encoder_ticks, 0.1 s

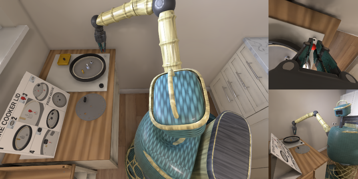R joints 151 32 5 92 -35 -62 67, 756 -470 897, 0 1 -100, -87 -48 0, 13. Torso joints 411. Base. Camera 117 228 1672, 24 -49 -84, -89 -46 1
3763,2412,2106,3093,1655,1343,2809,13,411,0,0,2048

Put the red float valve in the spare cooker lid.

3768,2378,2134,3085,1680,1317,2831,0,411,0,0,2048
